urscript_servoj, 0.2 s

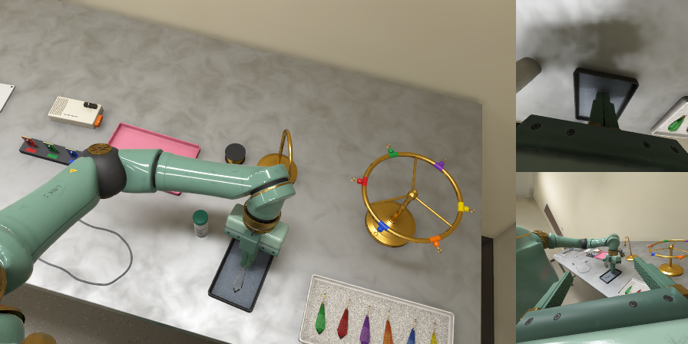R joints 38 30 6 102 -98 110 -81, 468 -202 293, 1 100 -7, 100 -1 -7, 110. L joints 64 35 -62 88 -142 122 36, 474 179 20, -28 -17 -94, 52 -86 0, 0. Torso joints 279. Camera 261 -53 897, 34 38 -86, 82 -57 7
servoj([0.6619, 0.5312, 0.0972, 1.7868, -1.7142, 1.9284, -1.4050]) # right
rq_move(0) # right
servoj([1.1244, 0.6087, -1.0857, 1.5335, -2.4772, 2.1278, 0.6296]) # left
rq_move(255) # left
set_torso([0.279])

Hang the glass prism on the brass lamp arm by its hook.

servoj([1.1246, 0.6097, -1.0859, 1.5345, -2.4766, 2.1282, 0.6296]) # left
rq_move(239) # left
